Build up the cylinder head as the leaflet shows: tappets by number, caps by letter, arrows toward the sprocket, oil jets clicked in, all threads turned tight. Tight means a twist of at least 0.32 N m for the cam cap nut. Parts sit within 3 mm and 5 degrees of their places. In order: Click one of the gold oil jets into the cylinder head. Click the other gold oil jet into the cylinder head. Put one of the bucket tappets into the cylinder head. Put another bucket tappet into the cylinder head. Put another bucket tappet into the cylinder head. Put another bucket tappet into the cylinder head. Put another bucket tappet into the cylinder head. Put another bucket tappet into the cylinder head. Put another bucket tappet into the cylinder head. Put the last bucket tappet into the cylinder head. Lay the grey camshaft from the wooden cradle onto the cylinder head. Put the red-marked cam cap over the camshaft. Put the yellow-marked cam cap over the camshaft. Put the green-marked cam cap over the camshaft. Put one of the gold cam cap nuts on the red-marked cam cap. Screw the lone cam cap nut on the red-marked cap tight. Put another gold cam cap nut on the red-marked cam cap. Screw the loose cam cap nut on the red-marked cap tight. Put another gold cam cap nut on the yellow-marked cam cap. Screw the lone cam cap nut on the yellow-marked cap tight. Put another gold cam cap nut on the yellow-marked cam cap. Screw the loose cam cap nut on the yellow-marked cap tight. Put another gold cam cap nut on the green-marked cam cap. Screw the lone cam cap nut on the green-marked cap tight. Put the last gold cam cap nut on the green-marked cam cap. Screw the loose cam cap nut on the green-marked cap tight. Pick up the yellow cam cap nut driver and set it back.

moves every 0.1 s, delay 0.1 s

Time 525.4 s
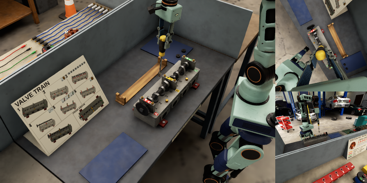C546 R531683508492600494437500577031e620608485

R537501541498503501500
R536501539499503502500
R537501539499503502500
R536501539499503502500
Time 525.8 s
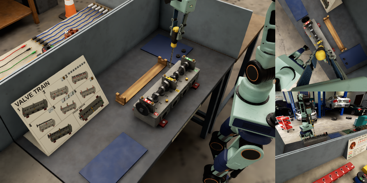C546 R547683527489599492441500580031e625607481

R536502540499503502500
R536502540498503502500
R536504539498503502500
R536507539499503502500
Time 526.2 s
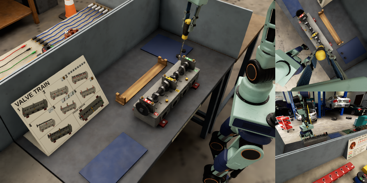C546 R562684545485598489444500583031e627608484

R535513538499503502500
R533518536499503502500
R532526535499503502500
R528532531500503502500
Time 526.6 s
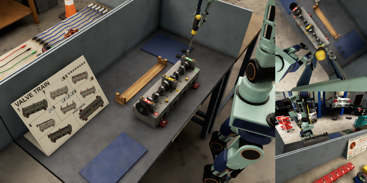C546 R577691562480597487448500585031e628609494

R524539525500503501500e508506525
R519544520500502501500
R515548515500501501500
R510550510
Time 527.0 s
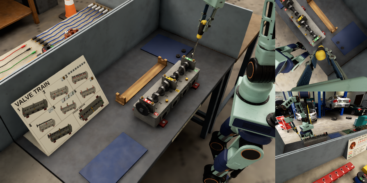C546 R587709573478597487451500587031e630613506

R505547506
R502541502500501500506
R501531500
R501522500
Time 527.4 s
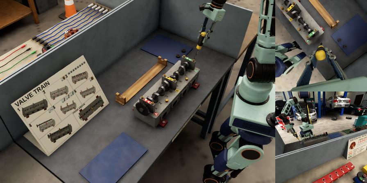C546 R589729575477597487452501587031e630617515

R500515500
R501512500
R506510503501500499500
R513509507502500497500
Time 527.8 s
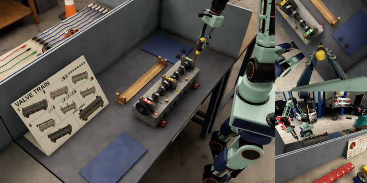C546 R590736576478597487452500588032e630618517

R521513511503500495500
R526518513504500493500
R527522513504500492500
R527522514504500492500e502507511
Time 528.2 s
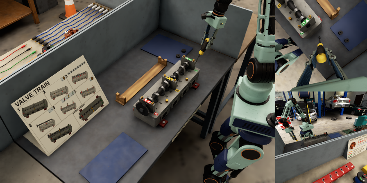C546 R599742581485599492452500587032e630620521

R525523513504500493500
R523525512504500493500
R520528510504500493500
R518530509503500495500
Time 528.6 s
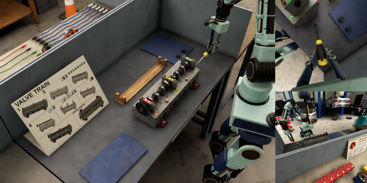C546 R610752587495600497452500587031e629624527

R515531507502500497500
R513532506
R509529505501500499500
R507526504
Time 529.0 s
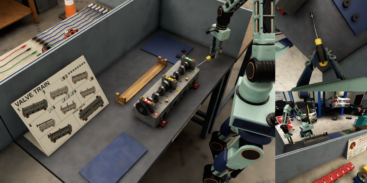C546 R616768590499600500452500588031e629631535

R505522502
R503518501
R502514501
R501512500
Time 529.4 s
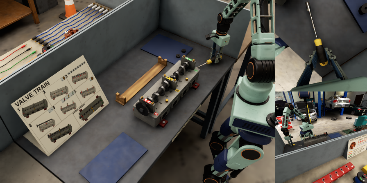C546 R618776591499600500452500588031e629636540

R500506500
R500502500
hold
hold
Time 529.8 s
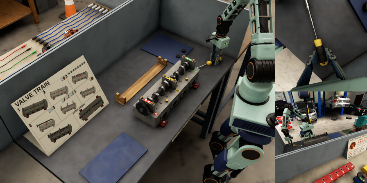C546 R618778591499600500452500588031e629637541

R500501500500500499519
hold
hold
hold
hold
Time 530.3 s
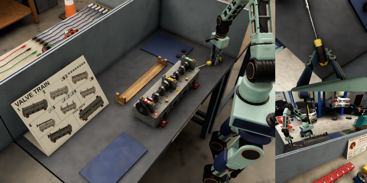C546 R618778591500600500452500588031e628637541

hold
hold
hold
hold
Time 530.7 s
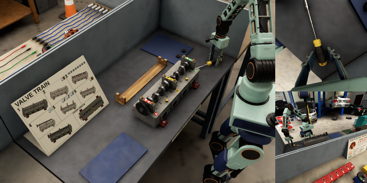C546 R618778591500600500452500588050e628637541

hold
R500491500
R500481500e507489490
R500469500e508483484
R501461500e504479479
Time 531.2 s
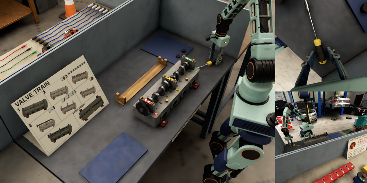C546 R618770591500600500452500588050e630632537

R500457500
R500457500
R500462501
R499470501
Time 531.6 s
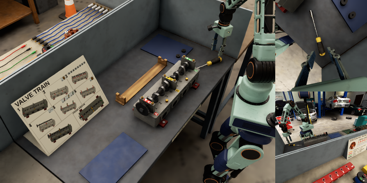C546 R618754591500600501452499588050e631624527

R499480501
R500488500
R500495500
hold
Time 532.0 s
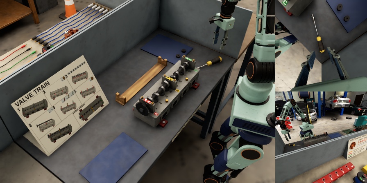C546 R618745591500600500452500588050e631621523

hold
hold
hold
hold
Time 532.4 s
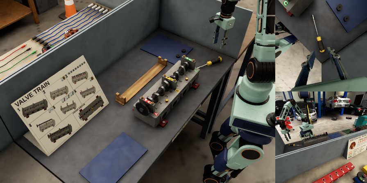C546 R618745591500600500452500588050e631622523

hold
hold
hold
hold
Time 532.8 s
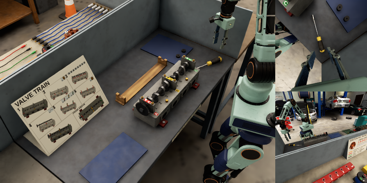C546 R618745591500600500452500588050e631622523

done
